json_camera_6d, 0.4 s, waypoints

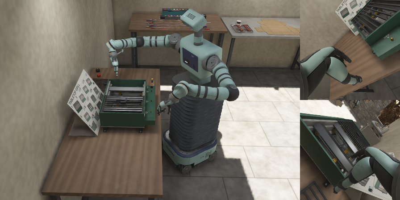R -256 -212 1910, -1 81 59, 17 58 -79, 61, tips 12 -10 103, 13 89 104, 5 37 63. L 83 80 1517, -2 81 59, 98 -9 15, 31, tips 13 -9 105, 12 -69 106, 5 -36 62. Base. Camera 1176, 1 -81 -59
{"right": {"position": [-0.256, -0.212, 1.910], "rotation": [0.985, -0.096, 0.145, 0.174, 0.584, -0.793], "gripper": 0.061, "thumb": [0.012, -0.010, 0.103], "index": [0.013, 0.089, 0.104], "middle": [0.005, 0.037, 0.063]}, "left": {"position": [0.083, 0.080, 1.517], "rotation": [-0.179, -0.586, 0.790, 0.984, -0.094, 0.154], "gripper": 0.031, "thumb": [0.013, -0.009, 0.105], "index": [0.012, -0.069, 0.106], "middle": [0.005, -0.036, 0.062]}, "base": [0.000, 0.000, 0.000]}

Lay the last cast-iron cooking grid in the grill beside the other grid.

{"right": {"position": [-0.256, -0.211, 1.910], "rotation": [0.985, -0.096, 0.145, 0.173, 0.585, -0.792], "gripper": 0.060, "thumb": [0.013, -0.010, 0.104], "index": [0.013, 0.089, 0.104], "middle": [0.005, 0.037, 0.063]}, "left": {"position": [0.082, 0.081, 1.517], "rotation": [-0.179, -0.587, 0.790, 0.984, -0.095, 0.153], "gripper": 0.031, "thumb": [0.013, -0.009, 0.105], "index": [0.012, -0.069, 0.106], "middle": [0.005, -0.036, 0.062]}, "base": [0.006, -0.060, 0.130]}
